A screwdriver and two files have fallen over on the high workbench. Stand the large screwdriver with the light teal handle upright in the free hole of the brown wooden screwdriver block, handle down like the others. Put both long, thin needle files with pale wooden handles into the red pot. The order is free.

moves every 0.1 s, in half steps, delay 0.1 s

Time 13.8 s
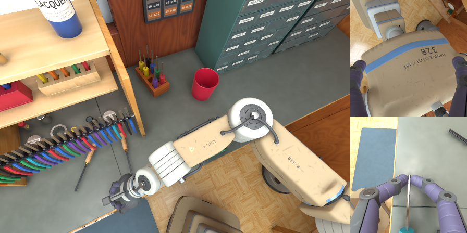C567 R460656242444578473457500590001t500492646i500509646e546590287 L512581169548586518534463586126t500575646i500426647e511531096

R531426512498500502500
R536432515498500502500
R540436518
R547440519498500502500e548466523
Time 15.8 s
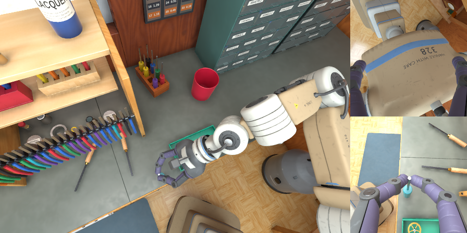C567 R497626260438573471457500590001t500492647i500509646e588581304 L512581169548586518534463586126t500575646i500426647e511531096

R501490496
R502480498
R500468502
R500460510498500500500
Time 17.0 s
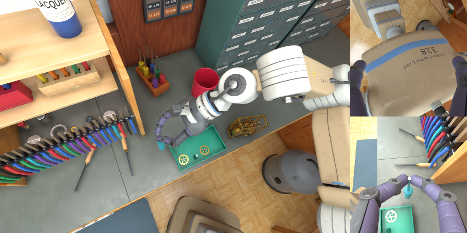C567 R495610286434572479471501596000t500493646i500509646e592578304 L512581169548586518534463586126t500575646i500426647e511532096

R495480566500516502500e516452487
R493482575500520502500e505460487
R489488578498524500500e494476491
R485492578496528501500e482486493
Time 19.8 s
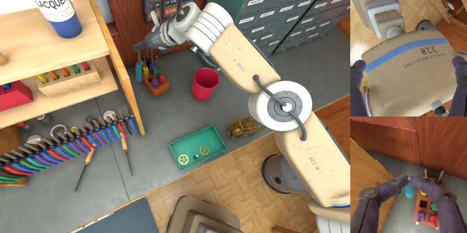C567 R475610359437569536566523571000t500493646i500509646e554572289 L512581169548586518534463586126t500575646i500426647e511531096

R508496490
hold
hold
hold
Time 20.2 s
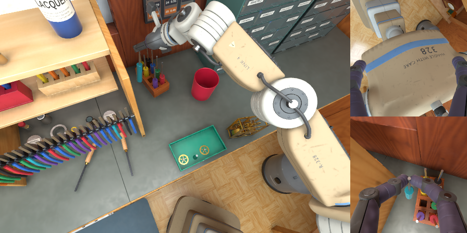C567 R475610359437569536566523571000t500493646i500509646e556571289 L512581169548586518534463586126t500575646i500426647e511531096

R505496493
R509498494500498500500
R520500498500494500500
R531502502500490500500
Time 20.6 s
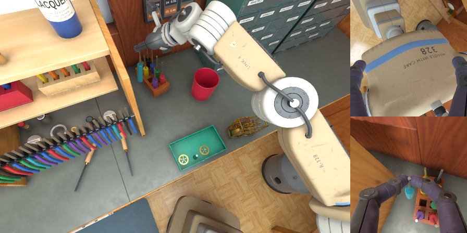C567 R476610359437569535565523572000t500493646i500509646e556571290 L512581169548586518534463586126t500575646i500426647e511531096

R538504505500488502500
R538506505500488502500
R533506503500490500500
R527506501500490500500t500506497i500489495
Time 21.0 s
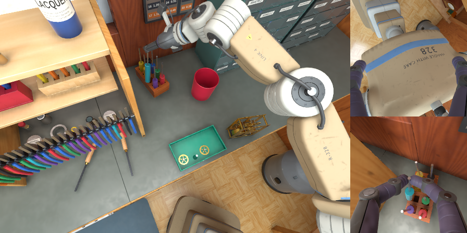C567 R483612361434569530559523577000t500493646i500509646e564570295 L512581169548586518534463586126t500575646i500426647e511531096

R518506498t500504499i500493497
R510506498t500503499i500494498
R505504503
R505502505
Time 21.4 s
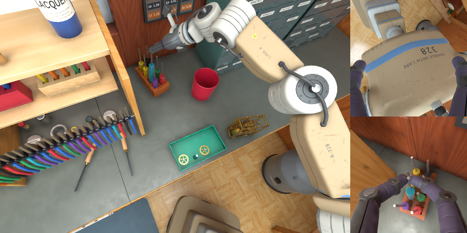C567 R485613362433569528556523579001t500491646i500509646e568571296 L512581169548586518534463586126t500575646i500426647e511531096

R504502507t500505498
R504502507t500506498i500493497
R503504505t500507497i500491496
R505502503t500505498i500492497
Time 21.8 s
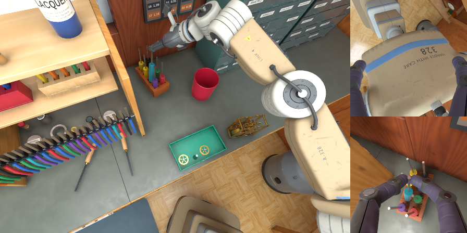C567 R486614365433569528556523579000t500492646i500509646e564573295 L512581169548586518534463586126t500575646i500426647e511531096

R506502499t500506497i500491496
Rt500507497i500490496
R503502493t500508497i500489495
Ri500488495
hold
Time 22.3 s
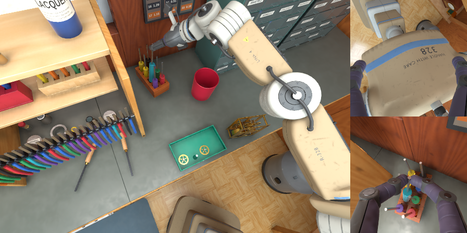C567 R486615366433569528556523579000t500492646i500509646e563574295 L512581169548586518534463586126t500575646i500426647e511531096

Rt500508496
R503500493
R503498493
R503496493
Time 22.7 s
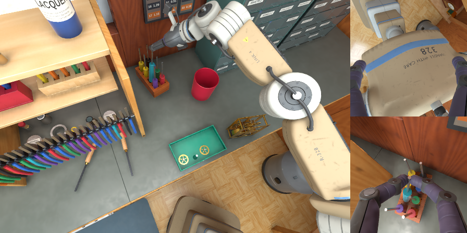C567 R486615366433569528556523579000t500492646i500509646e563574295 L512581169548586518534463586126t500575646i500426647e511531096

R503494493
R503492493
Rt500507497i500490495
Rt500504498i500493497
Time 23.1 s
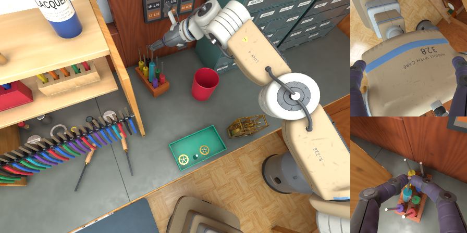C567 R486614366433569528557523579000t500492646i500509646e562574295 L512581169548586518534463586126t500575646i500426647e511531096

Rt500503499i500494498
hold
hold
R505498493
R503500493
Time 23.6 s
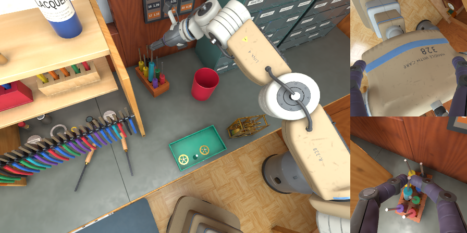C567 R486614366433569528557523579001t500491646i500509646e562574295 L512581169548586518534463586126t500575646i500426647e511531096

R503502493
hold
hold
hold
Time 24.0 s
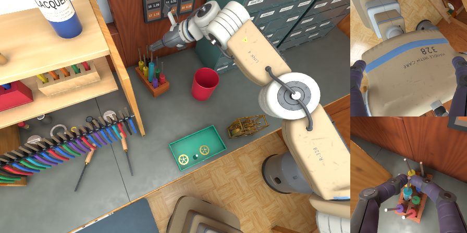C567 R486615366433569528557523579001t500491646i500509646e562574295 L512581169548586518534463586126t500575646i500426647e511531096

R505498493502502500500
R502498489502504498500
R500500482505514493500
R496502472508522490500
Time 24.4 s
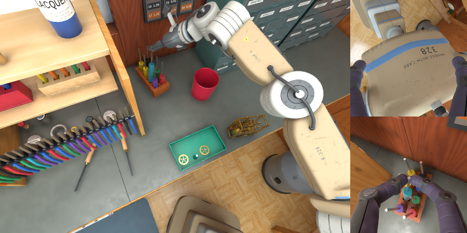C567 R486615365435569530559522578001t500491646i500509646e563574295 L512581169548586518534463586126t500575646i500426647e511531096

R495502466512526487500
R495502464513528485500t500505498
R493504467513530485500t500506498i500493497
R492506469512528487500t500507497i500491496
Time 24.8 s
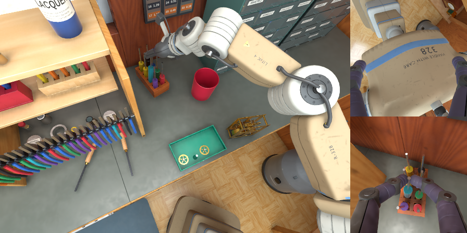C567 R484616359449572548574509566001t500492646i500509646e566570295 L512581169548586518534463586126t500575646i500426647e511531096

R493508475510524490500t500505498i500492497
R498512480509518492500t500504498i500494497e464512483
R502520487
R503524493
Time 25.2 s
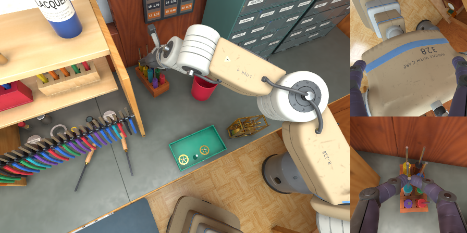C567 R483619356462571559584500554001t500492646i500509646e560569291 L512581169548586518534463586126t500575646i500426647e511531096

R504522497
R503514495
R503506495
hold
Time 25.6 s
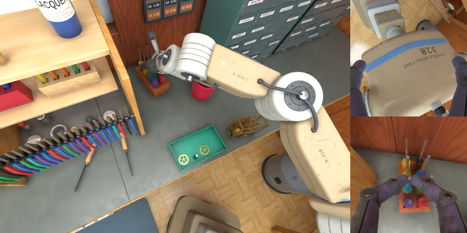C567 R483624356462571559584500554001t500492646i500509646e560572292 L512581169548586518534463586126t500575646i500426647e511531096

hold
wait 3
R502498498
hold
R502496498
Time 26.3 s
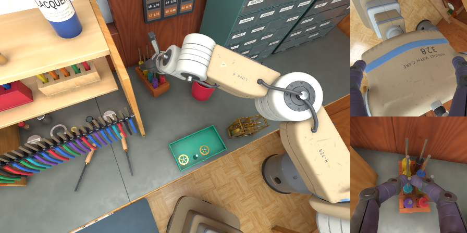C567 R483624356462571559584500554001t500492646i500509646e560572293 L512581169548586518534463586126t500575646i500426647e511531096

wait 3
Rt500502499i500497499
Rt500499500i500499500
Rt500498500i500502500
Rt500496500i500504500
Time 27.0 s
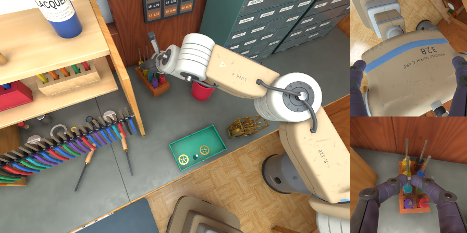C567 R483624356462571559584500554002t500491646i500510646e559572292 L512581169548586518534463586126t500575646i500426647e511531096

Rt500496500i500505500
Rt500495500i500503500
Rt500497500
hold
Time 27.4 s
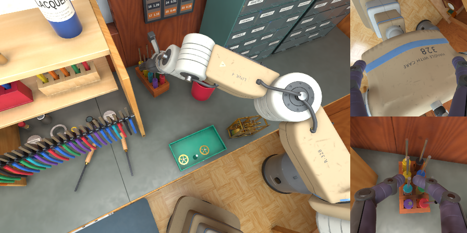C567 R483624356462571559584500554011t500486646i500514646e559572292 L512581169548586518534463586126t500575646i500426647e511531096

hold
Ri500501500
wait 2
Rt500492500i500508501
R503492495i500508500
R503484495i500506500
R503474495
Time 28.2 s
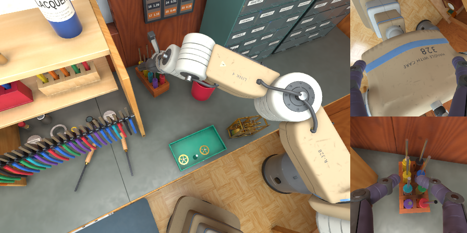C567 R483624356462571559584500554025t500478646i500520647e559572292 L512581169548586518534463586126t500575646i500426647e511531096

R503462493i500501500
R504456489500500498500
R511464471499500496500
R517482452499500494500
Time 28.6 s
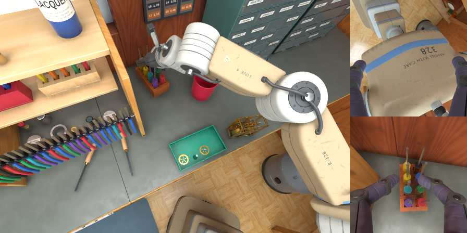C567 R483616355463571559584499554028t500477646i500522647e558569291 L512581169548586518534463586126t500575646i500426647e511531096

R524500428498500492500
R531514410498502490500
R533520401498502488500
R532524398496500489500e502480491
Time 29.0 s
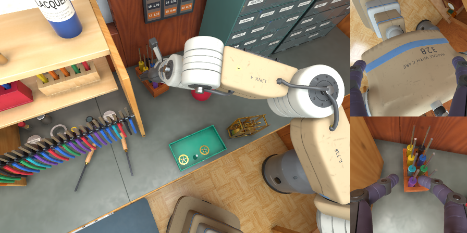C567 R488618339467574559584495554028t500477646i500522647e563565292 L512581169548586518534463586126t500575646i500426647e511531096

R532526398496500489500e496466478
R534526395496502489500e487458468
R536528395495502487500e480458461
R534528395495502487500e473460457
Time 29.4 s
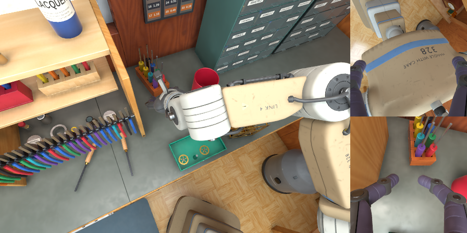C567 R494624318472577557584490554028t500477646i500522647e564559289 L512581169548586518534463586126t500575646i500426647e511532096

R523530401498502492500e463468450
R507532405502502498500e450472437
R481536414509504506500e430492426
R456538423517506513500
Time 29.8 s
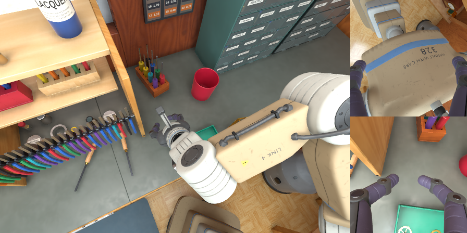C567 R497631298476577559584486553028t500477646i500522647e557551278 L512581169548586518534463586126t500575646i500426647e511531096

R437542429520506520500e401534404
R427542433524506526500e403544385
R426542437526504527500e411566383
R426544439524504528500e422588389
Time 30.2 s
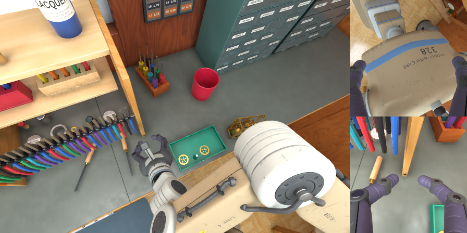C567 R483639285468563571588491547028t500477646i500522647e538557258 L512581169548586518534463586126t500575646i500426647e511531096

R432544457521502524500e443592412
R442544483516500519500e460592445
R453542518511500512500
R464540542506500507500e486566511
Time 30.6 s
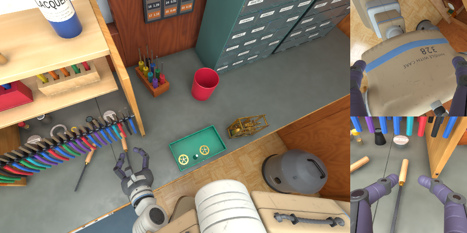C567 R468649278462547580590498544028t500477646i500522647e525575240 L512581169548586518534463586126t500575646i500426647e511532096

R475532548e494552530
R484522544e499538537
R493510528e502524528
R500502512e499516516
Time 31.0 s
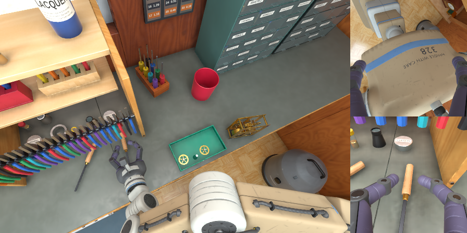C567 R463656287461545581590499544028t500477646i500522647e523586244 L512581169548586518534463586126t500575646i500426647e511531096

Re499508506
hold
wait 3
R502498502
R503498504
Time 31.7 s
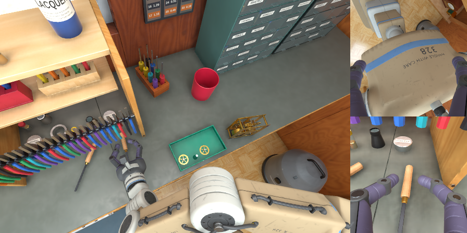C567 R463656287461545580590499544028t500477646i500522647e524587246 L512581169548586518534463586126t500575646i500426647e511532096

hold
hold
hold
R502498502
R501502506
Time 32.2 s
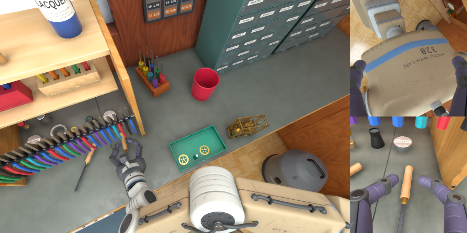C567 R462656288461545580590499544028t500477646i500522647e524587246 L512581169548586518534463586126t500575646i500426647e511532096

R497510513
R492516522500500502500e499532516
R490520522e500538520
R494522520e503536516
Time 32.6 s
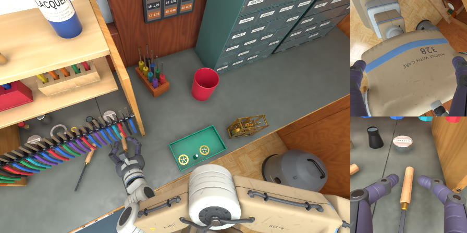C567 R461659291461545581590500544028t500477646i500522647e524590248 L512581169548586518534463586126t500575646i500426647e511532096

R496518511e500528512
R501514504e502524508
R504508499e501516504
R504502499e501510504
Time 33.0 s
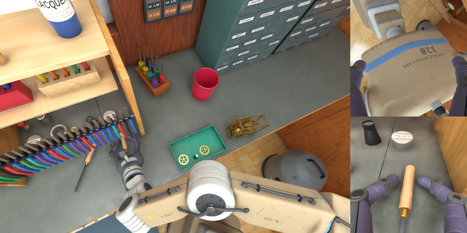C567 R460663293461544580590500544028t500477646i500522647e524596251 L512581169548586518534463586126t500575646i500426647e511532096

hold
Rt500501500
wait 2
Rt500506500i500495500
hold
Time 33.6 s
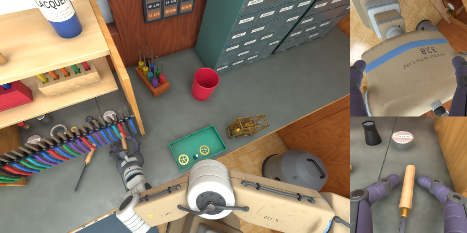C567 R459663293460544580590500544027t500478646i500522647e525597251 L512581169548586518534463586126t500575646i500426647e511532096

Ri500495500
Rt500507499i500495500
Rt500507499i500495500
Ri500495500
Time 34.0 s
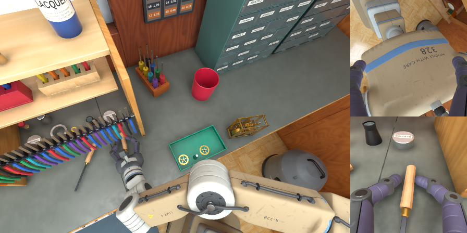C567 R459663293460544580590501544018t500482647i500517647e524596251 L512581169548586518534463586126t500575646i500426647e511532096

Rt500506500i500495500
Rt500503499i500497499
Rt500504498i500495498
hold
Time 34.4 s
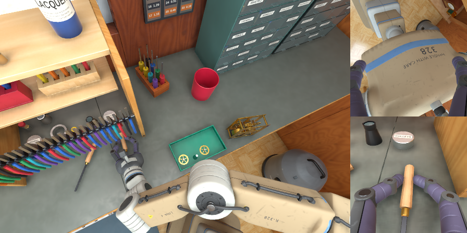C567 R459663293460544580590500544012t500485647i500513647e524596251 L512581169548586518534463586126t500575646i500426647e511532096

Rt500507498i500493498
hold
Ri500494498
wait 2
R510500498498502498500
R519498494495504497500
